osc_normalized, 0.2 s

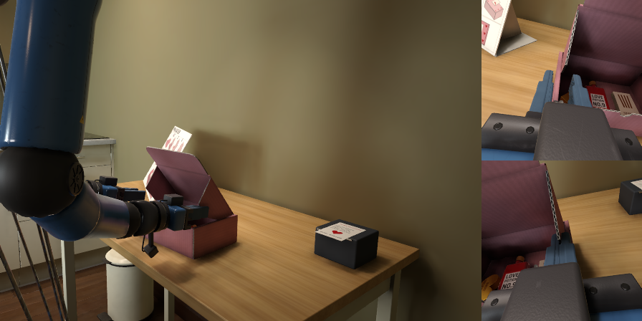R 425 -122 112, 99 -3 -13, -3 -100 -2, 2. L 386 105 120, 98 1 -19, 1 -100 -1, 26. Base. Camera -188 -764 390, 75 64 -16, 65 -76 3

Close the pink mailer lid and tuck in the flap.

[0.000, 0.000, 0.000, 0.000, 0.000, 0.000, 1.00, -0.023, 0.119, 0.073, 0.094, 0.235, -0.049, 0.45, 0.000, 0.000, 0.000]
